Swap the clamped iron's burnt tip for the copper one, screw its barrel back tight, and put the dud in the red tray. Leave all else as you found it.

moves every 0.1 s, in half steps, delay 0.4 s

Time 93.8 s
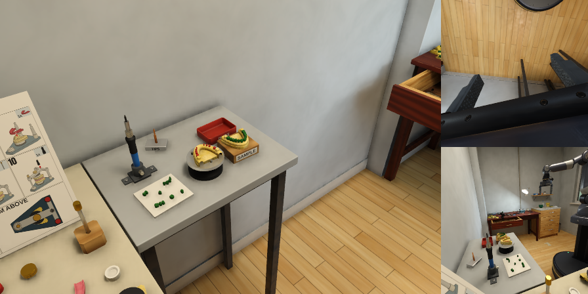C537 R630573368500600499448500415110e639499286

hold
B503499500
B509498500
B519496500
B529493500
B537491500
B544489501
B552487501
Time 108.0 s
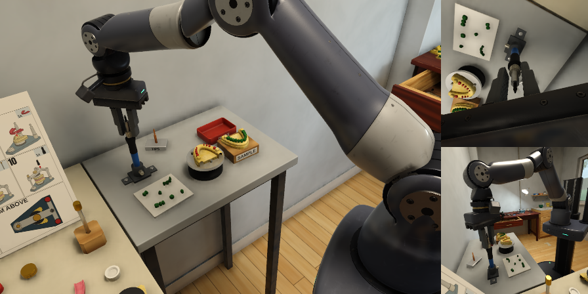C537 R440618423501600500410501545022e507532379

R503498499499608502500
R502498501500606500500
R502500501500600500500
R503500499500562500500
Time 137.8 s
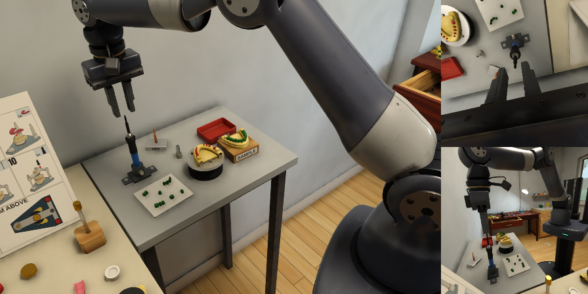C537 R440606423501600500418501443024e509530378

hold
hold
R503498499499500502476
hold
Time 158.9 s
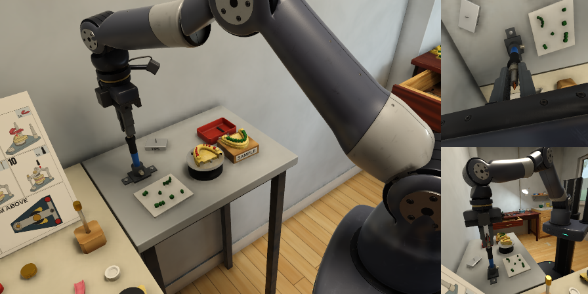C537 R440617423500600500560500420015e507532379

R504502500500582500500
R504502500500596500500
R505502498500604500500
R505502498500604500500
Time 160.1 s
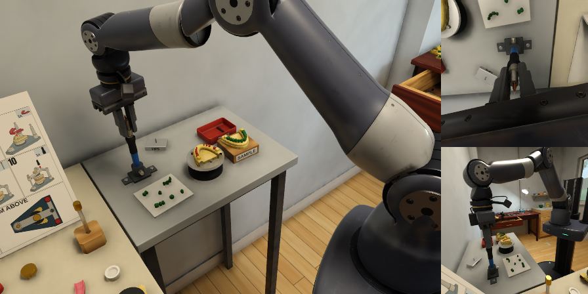C537 R440617423500600500427500431015e507532379

R504502497498564499500
R504502497498590499500
R504502497500600500500
R504502497500598500500
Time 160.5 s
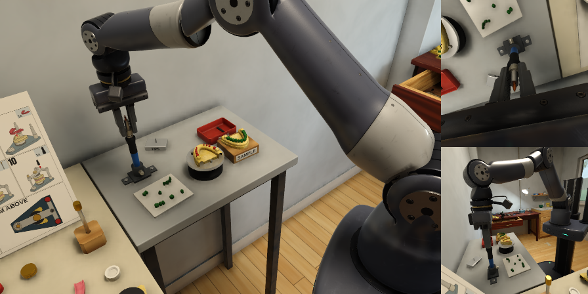C537 R440617423500600500412500453015e507532379

R504502497498578499500
R504502497498550499500
R504502497500538500500
R504502497500534500500
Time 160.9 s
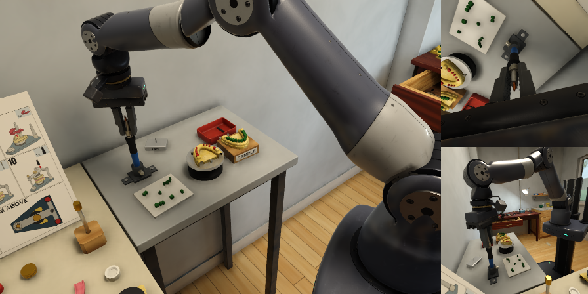C537 R440617423500600500401500511015e507532379

R504502497498534499500
R504502497500540500500
R504502497500564500500
R504502497498588499500
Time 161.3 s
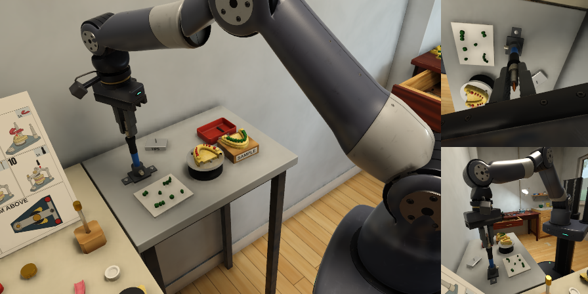C537 R440617423501600500416500554015e507532379

R503502499500602500500
R503502499500606500500
R503502499500604500500
R503502499500598500500
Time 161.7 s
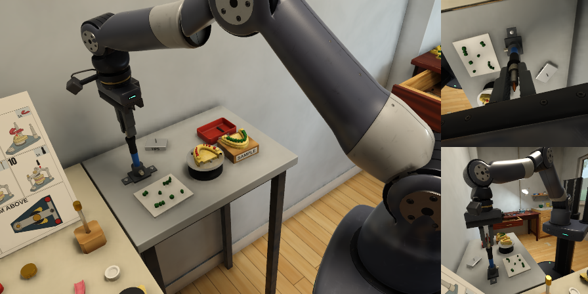C537 R440617423501600500446500584015e507532379

R503502499500562500500
R503502499500524500500
hold
hold
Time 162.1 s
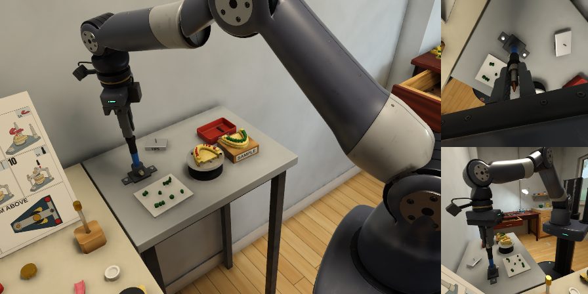C537 R440617423501600500520500598015e507532379

R503498499
hold
hold
hold
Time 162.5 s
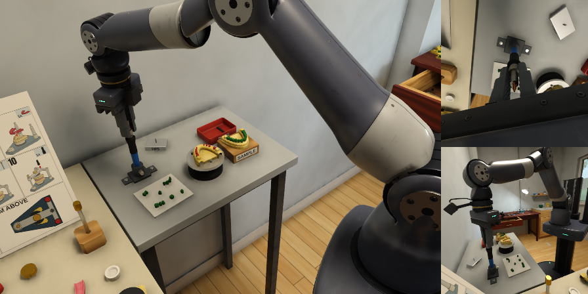C537 R440617423501600500538500592015e507532379

R503500499500472500510
R503500499500440500507
R503500499500416500500
R503498499500402500500
R502496501500396500500
R502498501499394502500
R503498499498392499500
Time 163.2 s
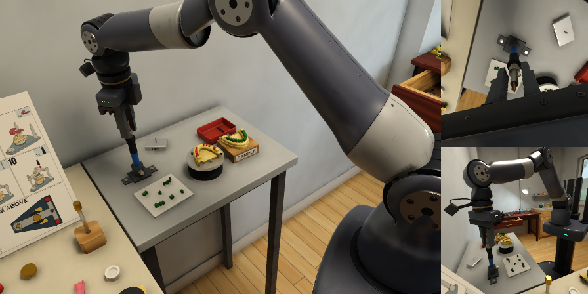C537 R440618423501600500509500600022e507532379

R503498499500392500500
R501498498500392500500
R503498499500392500500
R502500501500392500500
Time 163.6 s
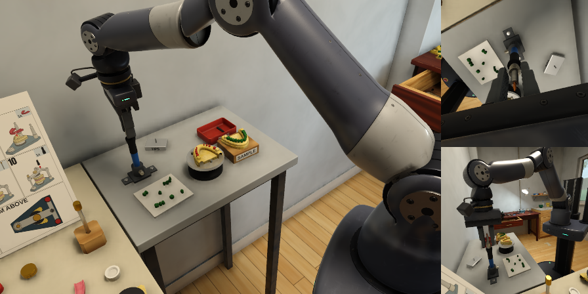C537 R440617423501600500436501577022e507532379

R502500501500392500500
R503498499500394500500
R503498499500394500500
R503498499498392499500
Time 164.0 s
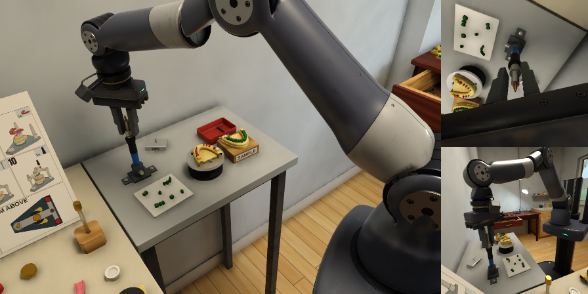C537 R440617423501600500401501517022e507532379

R503498499498394499500
R502498501500392500500
R502498501500392500500
R501500498500392500500
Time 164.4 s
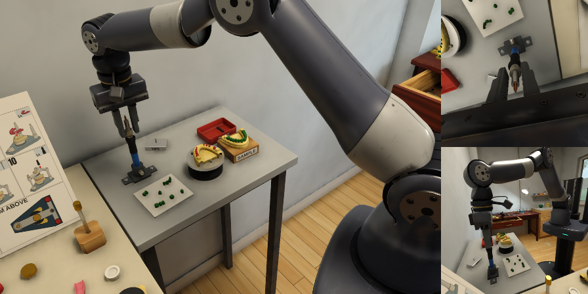C537 R440617423501600500420501440022e507532379

R501500498500394500500
R503498499500392500500
R503498499500392500500
R503498499500392500500
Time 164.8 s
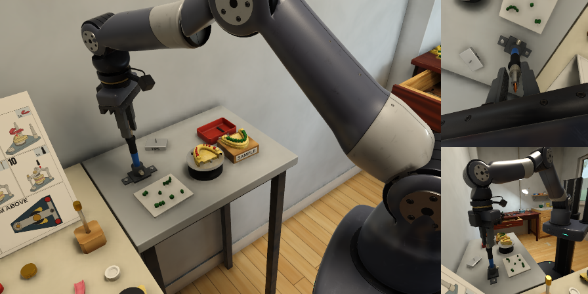C537 R440617423501600500487500401022e507532379

R502498501500392500500
R502498501500392500500
R503498499500394500500
R503498499500394500500
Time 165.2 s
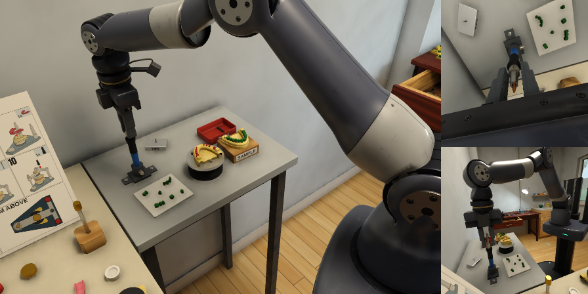C537 R440618423501600500570499429022e507532379

R503498499500392500500
R503500499500392500500
R501498498500398500500
R500498500500436500500
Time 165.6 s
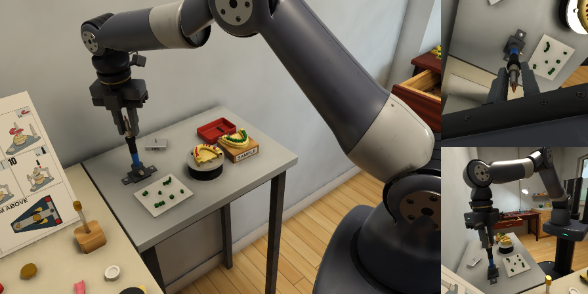C537 R440617423501600500600499491022e507532379

hold
hold
R503498499499500502500
hold
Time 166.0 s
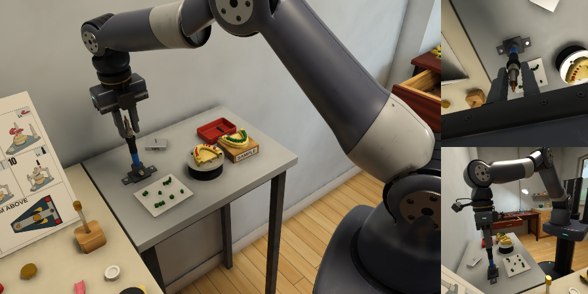C537 R440617423501600500572499569022e507532379

hold
R503498499500528500485
R503498499500558500500
R503498499500582500500
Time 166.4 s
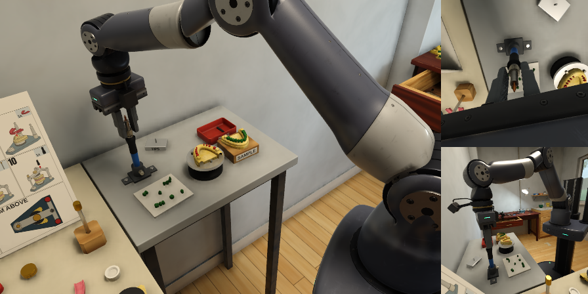C537 R440617423501600500570500572022e507532379

R503498502500600500500
R503500502500606500500
R503500502500606500500
R503500502500608500500
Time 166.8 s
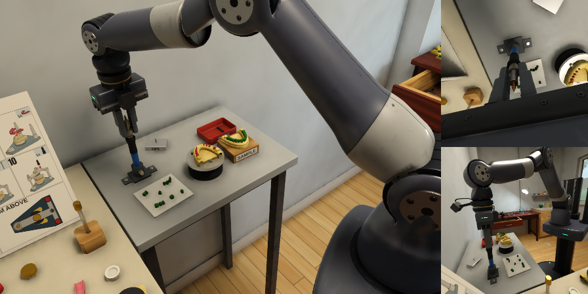C537 R440617423500600500583500556016e507532379

R504500500500610500500
R504500500500608500500
R506500501500608500500
R506500501500608500500
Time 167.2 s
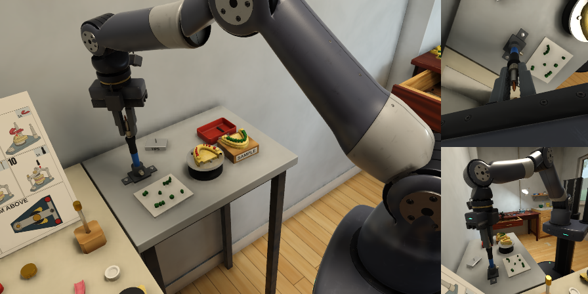C537 R440617423500600500599500483015e507532379

R506500501500608500500
R507500499498608499500
R507500499498608499500
R507500499500608500500
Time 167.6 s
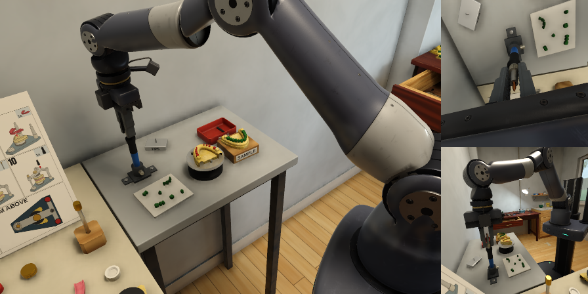C537 R440617423500600500547500412015e507532379

R507500499499608497500
R505500498498606499500
R506500497500606500500
R506500497498608499500
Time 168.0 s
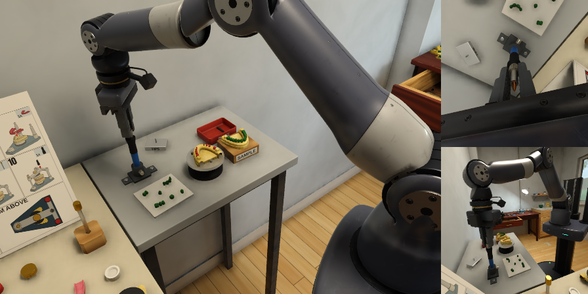C537 R440617423500600500478500402015e507532379

R506500497498608499500
R506500497498606499500
R505500496498602499500
R504500497498580499500
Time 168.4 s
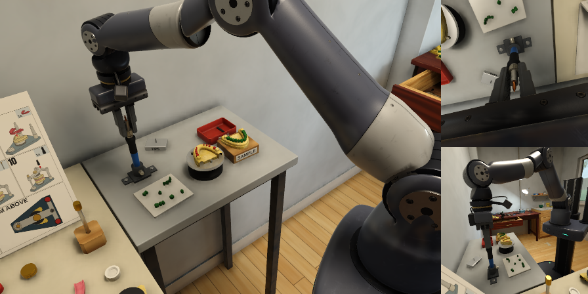C537 R440617423500600500415500448015e507532379

R504500497498552499500
R504500497500538500500
R504500497500534500500
R504500497498536499500
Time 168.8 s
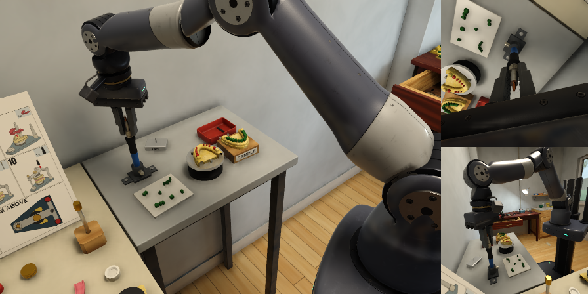C537 R440618423500600500403500524015e507532379

R504500497498540499500
R504500497500564500500
R504500497500592500500
R504500497500606500500
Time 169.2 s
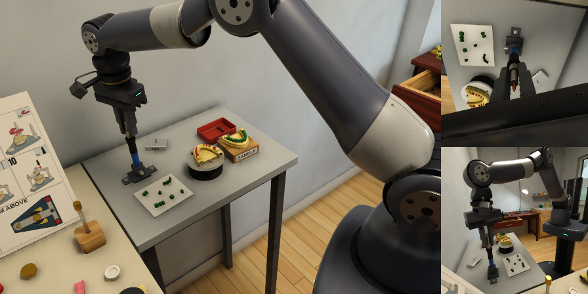C537 R440618423501600500419500558015e507532379

R504500497500608500500
R503500499500606500500
R503500499500600500500
R503500499500564500500
